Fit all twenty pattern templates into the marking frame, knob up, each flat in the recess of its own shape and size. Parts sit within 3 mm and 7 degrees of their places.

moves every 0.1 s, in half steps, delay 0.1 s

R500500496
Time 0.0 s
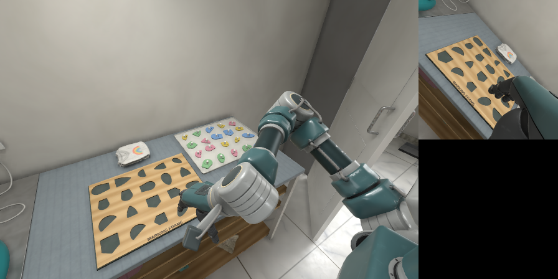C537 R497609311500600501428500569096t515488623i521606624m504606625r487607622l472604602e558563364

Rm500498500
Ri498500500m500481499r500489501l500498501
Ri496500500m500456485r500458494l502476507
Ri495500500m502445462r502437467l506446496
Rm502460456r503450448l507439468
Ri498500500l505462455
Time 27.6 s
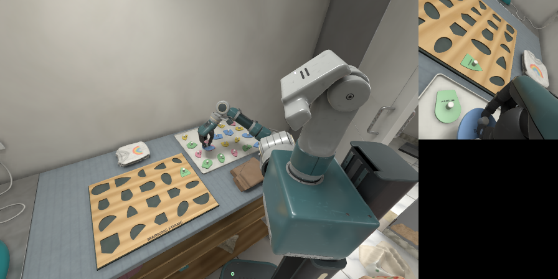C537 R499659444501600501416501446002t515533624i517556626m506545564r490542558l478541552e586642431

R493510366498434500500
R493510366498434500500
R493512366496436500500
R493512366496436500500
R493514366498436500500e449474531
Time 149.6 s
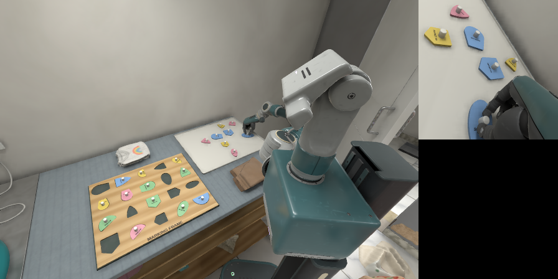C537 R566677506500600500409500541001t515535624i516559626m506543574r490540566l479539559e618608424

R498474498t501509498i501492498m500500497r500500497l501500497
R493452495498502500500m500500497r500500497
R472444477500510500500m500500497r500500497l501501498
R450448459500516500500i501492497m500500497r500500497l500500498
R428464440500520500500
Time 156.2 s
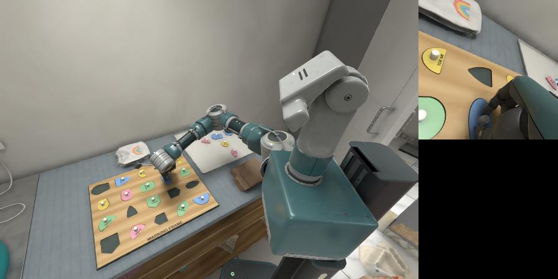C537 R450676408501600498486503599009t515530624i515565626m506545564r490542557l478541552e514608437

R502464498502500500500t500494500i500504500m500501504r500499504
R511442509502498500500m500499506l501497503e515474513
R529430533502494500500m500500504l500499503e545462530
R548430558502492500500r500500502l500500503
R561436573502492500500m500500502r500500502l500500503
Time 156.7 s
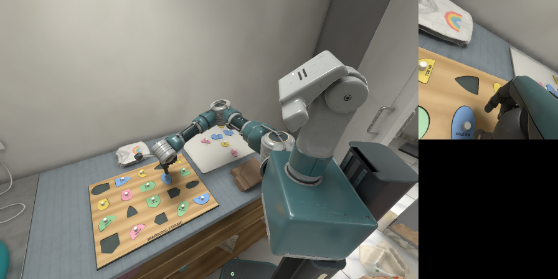C537 R457661416501600499481501598017t515525624i515569626m506545570r490541562l478540557e522602442

R566444578502492500500m500500502r500500502
R566450582502490500500m500500502r500500502
R568456584500490500500m500500502r500500502l501500501
R570460584500490500500
R570462586500492500500m500500502
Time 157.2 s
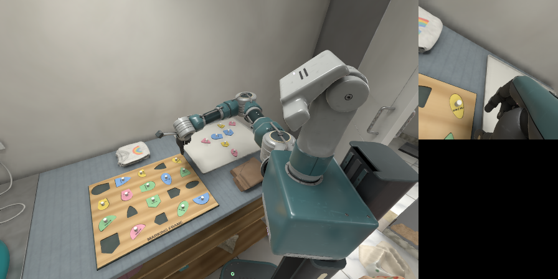C537 R472650435501600500474500597017t515525624i515569626m506544573r490541565l479540559e552597450

R570468586500492500500r500499501
R573474588500492500500m500499501
R575478587500490500500e615500485
R575484589502490500500e606504478
R575494587500492500500e598504473
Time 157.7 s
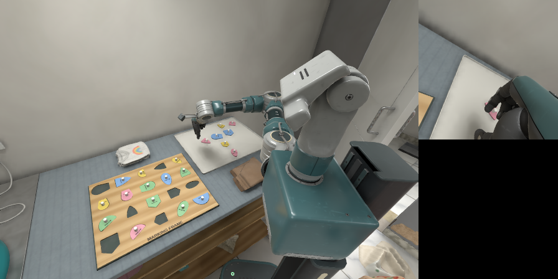C537 R490644458500600500466500594017t515525624i515569626m506543574r490540566l479540559e582596446

R575506589500492500500e588502470
R575514587500490500500e577502469
R573520588502490500500e566500472
R573524588502492500500e554498473
R572528586500492500500e544502474
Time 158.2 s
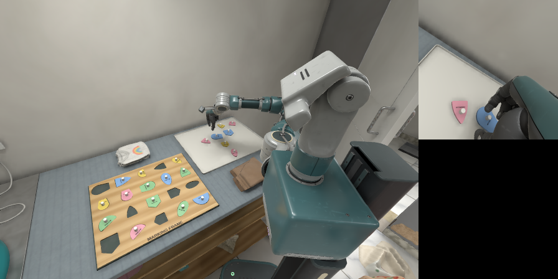C537 R511649483501600500458500591016t515525624i515569626m506543574r490540566l479540559e600596439

R570532584500490500500e534504479
R568538582500490500500e521508486
R566546580500492500500
R565552576502492500500
R561556573502490500500
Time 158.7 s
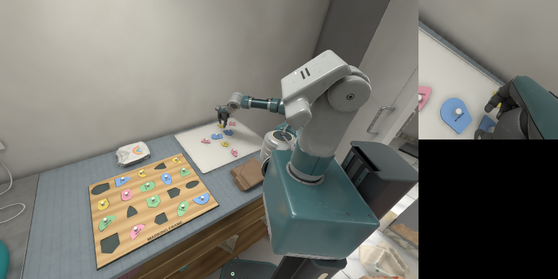C537 R528660505500600500451500587016t515525624i515569626m506543574r490540566l479540559e606597435

R554550563502492500500
R541538550500494500500
R525524532500496500500
R511510513
hold
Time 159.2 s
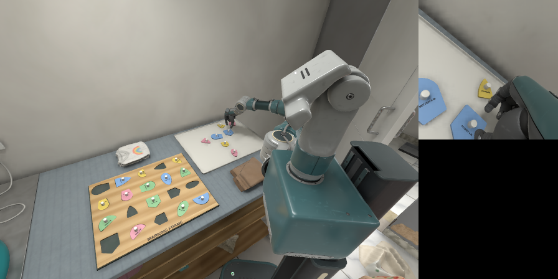C537 R536668515500600500447500585016t515525624i515569626m506543574r490540566l479540559e605599436

hold
hold
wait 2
R496500496
hold
hold
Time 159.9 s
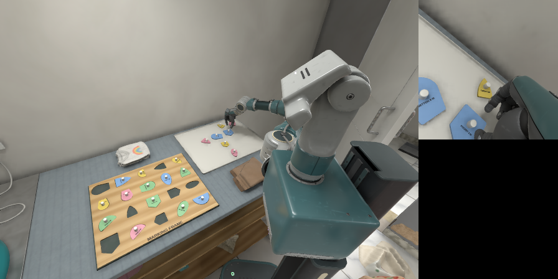C537 R535668514500600500448500585016t515525624i515569626m506543574r490540566l479540559e605599436

hold
R498506496t500501500i500497499
R498516496t500505499i501493498m500500499r500500499
R496524496t500502500i500496500m500501500r500500501e489514507
R498526496t500501500i500499500r500500501
R498524496t500505499i500496499m500500499r500500498l500500499
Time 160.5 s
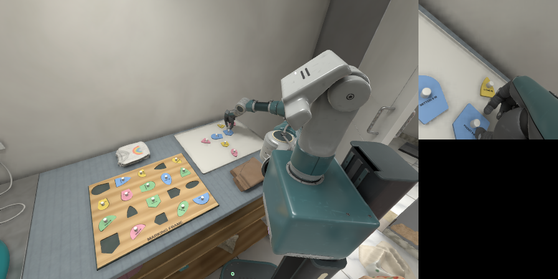C537 R535672514500600500448500585012t515527624i516565625m506544574r490540566l479540559e604600436

R500522498t500503500i500497500m500500501r501500500l500499500
R498518498t500503501i500497501r500500501
R498512498t500502501i500498501r500500501
Rt499504500i500495500
Rt500506500i501494500
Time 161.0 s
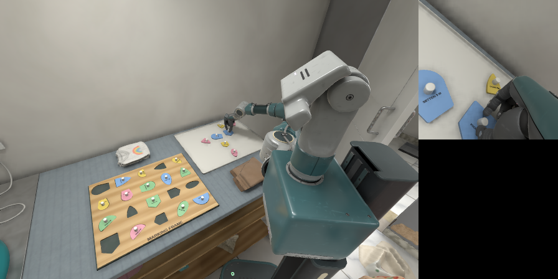C537 R535677514500600500448500585005t515532625i516560626m507544575r490540566l478539559e603601437

Rt500505500i501494500
Rt500502499i500497499
Rt501506497i501493497m500500498r500500498l501501499
Rt501507497i501493497m500500497r500500497l501500497
R500494496t500509498i501492498m500500497r500500497l501500497
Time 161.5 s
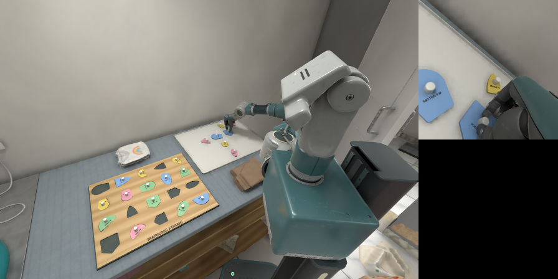C537 R535677514500600500448500585002t515534624i516557625m507544574r490540565l479539559e603601437

R500474496m500500497r500500497l500500497
R495452492m500500497r500500497
R479446466502498500500t501508498m500500497r500500497l500501498
R458454436e515492491
R442472413500498500500m500500497r500501498l500501498e513498491
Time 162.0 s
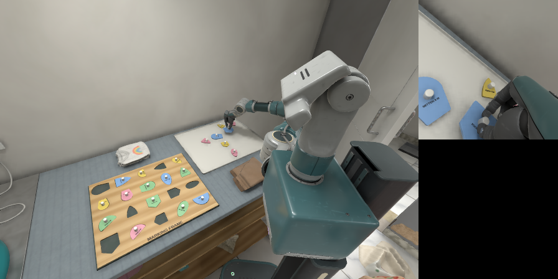C537 R532668510500600501447499585001t515534625i516558626m507544569r490540560l479540554e606598435

R435486404500498500500e500500500
R432494400500498500500e496502502
R434496398500498500500m500500498r500501499l500501499
R432494398
R432496400500496500500
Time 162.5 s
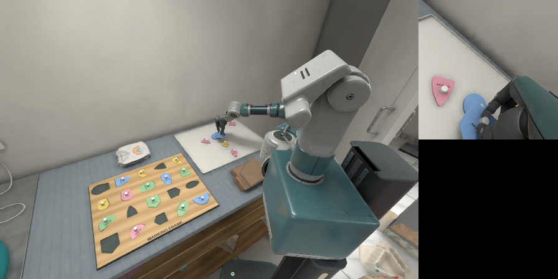C537 R516665486500600501446499584001t515534625i516557626m507544566r490541558l478541553e605599435

R432494400m500500499r499501499e464504521
R434494400498496500500e458506524
R432494398e448508527
R432496398500498500500e437506530
R432494398500498500500
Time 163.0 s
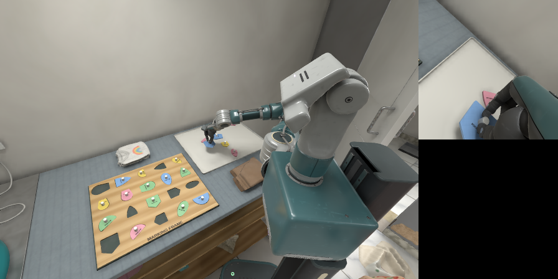C537 R498663457500600501443499582001t515534625i516557626m507544565r490542557l478541552e594600442

R432496400500496500500
R432496400
R434494398
R434494396498498500500
R434494396498496502500
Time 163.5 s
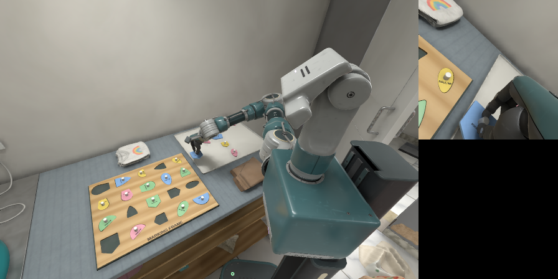C537 R482662435500600501442500582001t515534625i516557626m507544565r490542557l478541552e568597449

R434496398
R434500398500498500500
R434502398500498500500
R436504396500496500500
R436504398
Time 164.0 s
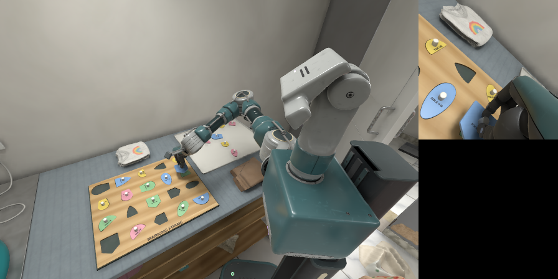C537 R464663407500600500440500580001t515534625i516557626m507544565r490542557l478541552e533596446

R436504398e377500449
R436504398500498502500e384500441
R438504397500496502500e393500434
R438504397e403504427
R438504399500496500500e410506420
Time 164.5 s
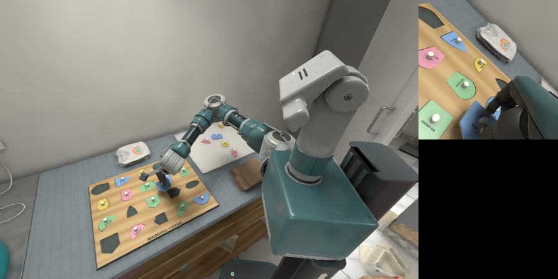C537 R447664381500600501438499579001t515534625i516557626m507544565r490542557l478541552e503596430

R438506399e418508417
R436504398e426508415
R438504397498498502500
R438504397
R438504399500496500500
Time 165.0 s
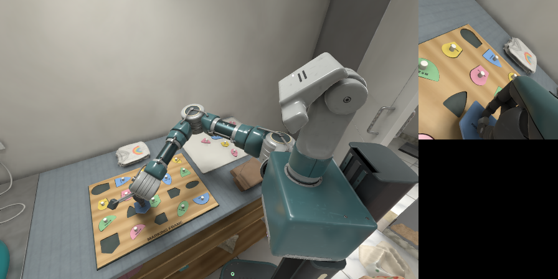C537 R430666356500600500437500577001t515534625i516557626m507544565r490542557l478541552e484599407

R438504399e452508394
R438504401t502507498i501492497
R443506407498498502500
R457514426
R471516448500498502500
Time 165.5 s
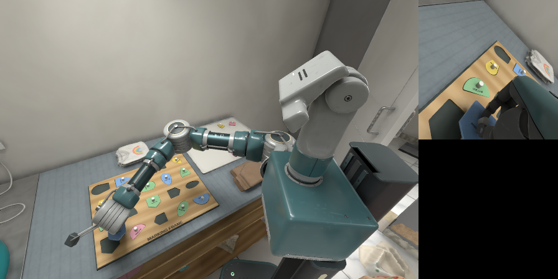C537 R416667333501600500435500576002t516534625i516557626m507544565r490542557l478541552e475602382

R485514473
hold
hold
hold
hold
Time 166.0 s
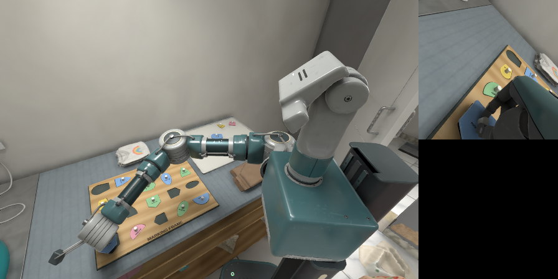C537 R413670329500600501435500576002t516534625i516557626m507544565r490542557l478541552e474604378

hold
R504498500
hold
hold
hold
R500504502492494501500
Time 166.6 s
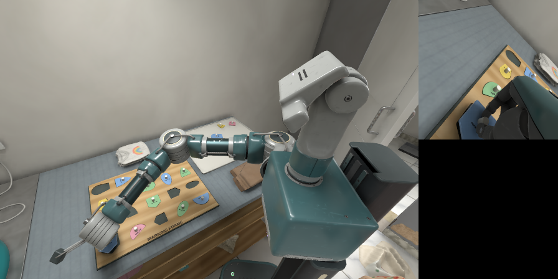C537 R413670329500600500434500575002t516534625i516557626m507544565r490542557l478541552e474604378

R501512508486488501500
R501516510484488502500
R503516506486490501500t499508498e507508529
R502512500e506504518
R502508500e503502506
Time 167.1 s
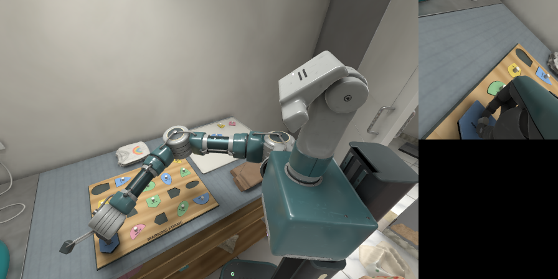C537 R413673331499599490429507570002t515534625i516557626m507544565r490542557l478541552e476605386

R502506500
R502504504502500500500
R502506500514500497500
R501508492522500496500
R501508490520500496500
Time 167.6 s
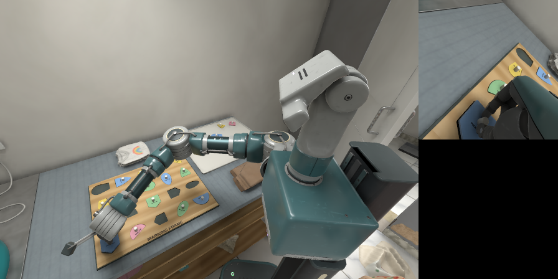C537 R413675330502600499428502570002t515534625i516557626m507544565r490542557l478541552e475606382

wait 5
Rt500504499i500496499
Rt501500500i500499500
Rt500499500i500501500
Rt500498500i500502500
Rt500498500i500502500
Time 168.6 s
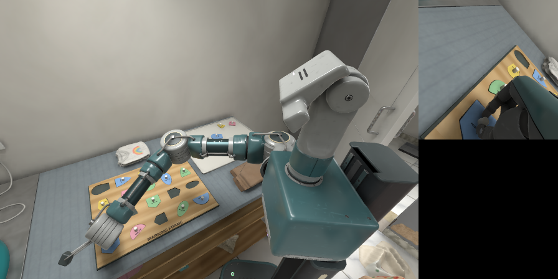C537 R413675330502600501429501570004t515532625i516558626m507544565r490542557l478541552e475606380

Rt500497500i500503500
R502498498t500497500i499505500m500499503r500499502l500500502
Rt500498500m500499505r501498504
Rr501497504l501498504
Rt500501500r500499505l500499503
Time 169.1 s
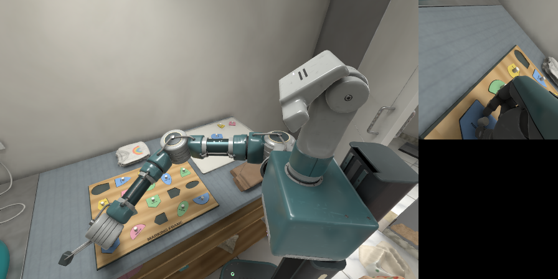C537 R413676331502600501429501570010t515529625i515563626m507543568r490541560l478541554e475606380

Rm500500502r500500504l500500503
Rr500501503l500500502
R502486498t500496499i500504499m499500502
R502462498500498500500i500505499m499500502r500500501l500500501
R512450517498492502500i500504500m500500502l500500501
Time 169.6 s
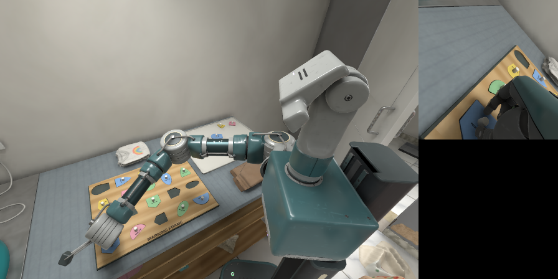C537 R413672330502600501428501570013t515527624i515567625m506543572r490540565l478540558e475604380

R529454550498484502500t500498500m500500502e515464577
R544468580498480500500m500500502l501499501e530464608
R551480596500478500500
R556490599500476500500
R556494599500476500500
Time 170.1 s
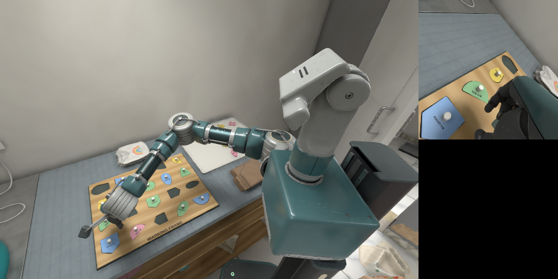C537 R423665350501600500417500556016t515525624i515569626m506543574r490540566l479539559e484597406

R556492599500478500500e575488611
R556492599500478500500
R556492599500478500500
R554492599500478500500
R556494599500478498500
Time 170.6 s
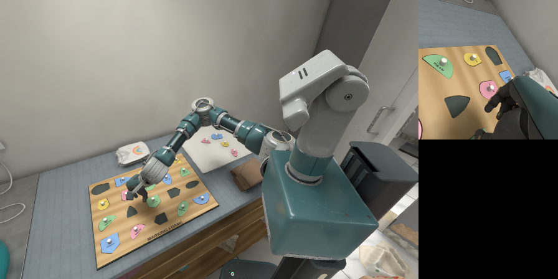C537 R437663375500600500408500539016t515525624i515569626m506543574r490540566l479539559e507595433

R556494601500478498500
R558492601502478500500
R558492601502478500500
R558494599500478498500
R556496599500478498500
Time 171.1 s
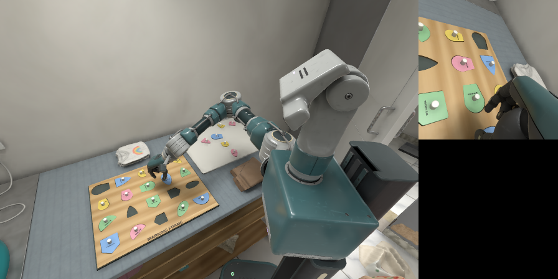C537 R451662401500600500402500520016t515525624i515569626m506543574r490540566l479539559e539596448

R556498599500476500500
R558502599500476500500
R558504599500476498500e608512500
R558506599500478498500e596514491
R558506599500476500500e583516488
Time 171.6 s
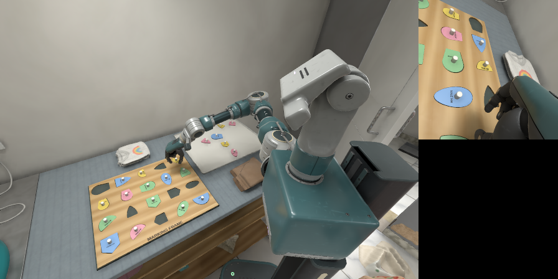C537 R465662427500600499400500500016t515525624i515569626m506543574r490540566l479539559e568598449

R557506597500476500500e569514487
R557506597500476500500
R557506597500476498500
R557506597502476498500
R557504597502476500500
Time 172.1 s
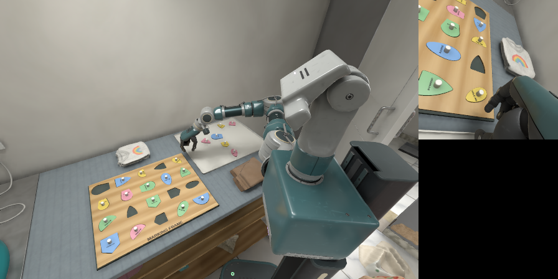C537 R478664450500600499402500482016t515525624i515569626m506543574r490540566l479539559e582601446

R557504597500476500500
R557504597500476500500e496516500
R553504593500476500500
R553504591500476500500
R546510578500480500500
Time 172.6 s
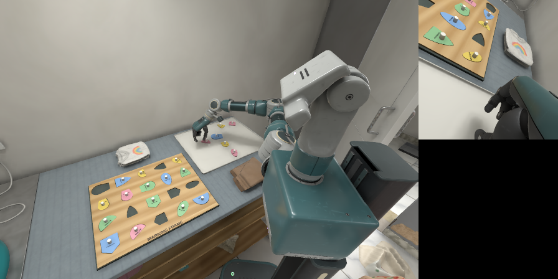C537 R492666476500600499407499462016t515525624i515569626m506543574r490540566l479539559e581603446

R536516559502484500500
R521516534502490498500
R509508513
hold
hold
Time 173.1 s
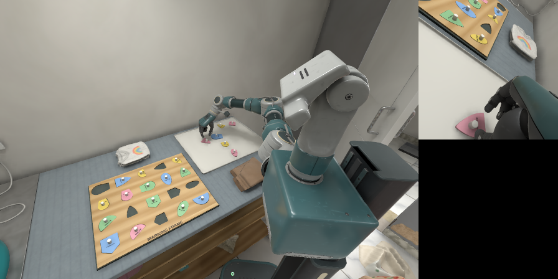C537 R498669487500600500412500453016t515525624i515569626m506543574r490540566l479539559e576602448

hold
hold
R502498496
hold
hold
R502498496
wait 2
R502504496t500501500i500498500
R504512496t500505499i500494499m500501499r500500499l500500499
R504520496500500502500t500502500i500497500m500501500r500500501l500500501
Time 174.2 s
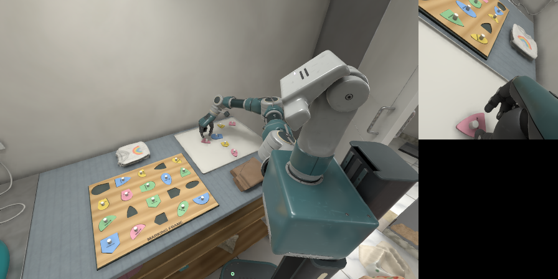C537 R498670487500600500411500454015t515525624i515568626m506543574r490540566l479539559e576602448

R504522496t500502500i500498500r499500500l500500501
R502522496t500505499i500495499m500500499r500501498l500500499
R500520496t500503500i500497500m500500501r500501500l500499500
R500514496t500503500i500496500r500500501l501500500
R502508498t500502501i500497501l500500501
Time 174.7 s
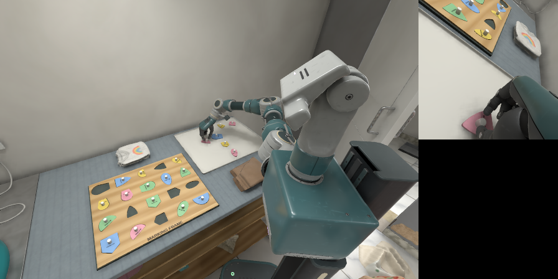C537 R498676486500600500411500454007t515531624i515562625m506544574r490541565l479539559e575602448

Ri501495500
Rt500503500i501495500
R502498496t500505500i501494500
Rt500501500i500498500
Rt500505498i500495497m500500498r500500498l501500499
